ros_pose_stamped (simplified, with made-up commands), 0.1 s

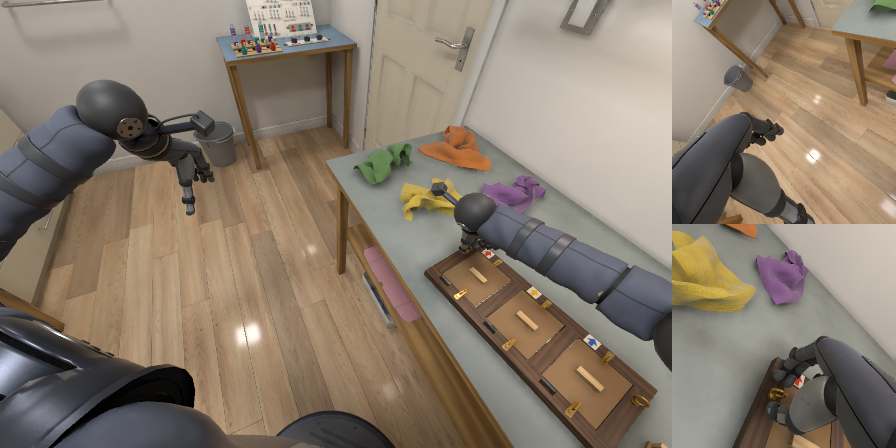R 635 -148 43, -1 -1 -100, 78 -62 0, 25, tips 15 27 125, 24 67 125, 6 66 126, -10 40 62, -22 39 56. L 423 436 227, -14 -6 -99, -90 -40 15, 96, tips 15 12 123, 21 -106 124, 4 -106 125, -13 -107 122, -28 -104 102. Base. Camera 123 27 611, 62 23 -75, 35 -94 0
right_pose: {position: {x: 0.6350, y: -0.1476, z: 0.0426}, orientation: {x: 0.901, y: 0.433, z: -0.005, w: 0.001}}
right_gripper: {position: 0.0249}
right_thumb: {thumb_x: 0.0152, thumb_y: 0.0268, thumb_z: 0.1247}
right_index: {index_x: 0.0238, index_y: 0.0669, index_z: 0.1252}
right_middle: {middle_x: 0.0064, middle_y: 0.0663, middle_z: 0.1256}
right_ring: {ring_x: -0.0098, ring_y: 0.0401, ring_z: 0.0620}
right_little: {little_x: -0.0218, little_y: 0.0391, little_z: 0.0557}
left_pose: {position: {x: 0.4228, y: 0.4357, z: 0.2273}, orientation: {x: 0.835, y: -0.544, z: -0.044, w: 0.064}}
left_gripper: {position: 0.0960}
left_thumb: {thumb_x: 0.0151, thumb_y: 0.0120, thumb_z: 0.1231}
left_index: {index_x: 0.0211, index_y: -0.1057, index_z: 0.1242}
left_middle: {middle_x: 0.0040, middle_y: -0.1062, middle_z: 0.1253}
left_ring: {ring_x: -0.0125, ring_y: -0.1069, ring_z: 0.1215}
left_little: {little_x: -0.0281, little_y: -0.1044, little_z: 0.1022}
base: {forward: 0.0000, left: 0.0000, turn_left: 0.000}

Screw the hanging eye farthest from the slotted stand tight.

right_pose: {position: {x: 0.6363, y: -0.1506, z: 0.0420}, orientation: {x: 0.900, y: 0.433, z: -0.018, w: -0.034}}
right_gripper: {position: 0.0246}
right_thumb: {thumb_x: 0.0153, thumb_y: 0.0264, thumb_z: 0.1247}
right_index: {index_x: 0.0238, index_y: 0.0665, index_z: 0.1251}
right_middle: {middle_x: 0.0065, middle_y: 0.0663, middle_z: 0.1257}
right_ring: {ring_x: -0.0099, ring_y: 0.0402, ring_z: 0.0636}
right_little: {little_x: -0.0215, little_y: 0.0391, little_z: 0.0566}
left_pose: {position: {x: 0.4228, y: 0.4361, z: 0.2270}, orientation: {x: 0.835, y: -0.544, z: -0.044, w: 0.064}}
base: {forward: 0.0003, left: 0.0000, turn_left: 0.000}
